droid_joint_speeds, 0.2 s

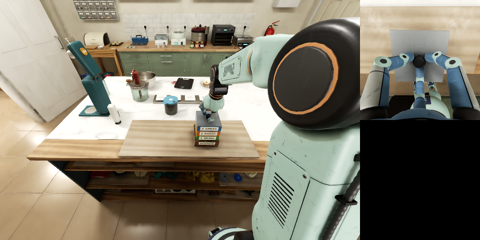R joints 19 7 105 2 45 124, 471 -161 193, 26 -11 -96, -78 -60 -14, 25, tips 0 -22 146, 16 10 147, -18 10 146. Torso joints 282. Base. Camera 49 178 629, 68 -29 -67, -39 -92 0

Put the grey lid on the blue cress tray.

[0.00, -0.01, 0.00, 0.00, 0.01, 0.00, 0.79, 0.000, -0.011, 0.000, 0.020, 0.011, 0.001, -0.015, 0.009, 0.001, 0.000, 0.000, 0.000, 0.00]
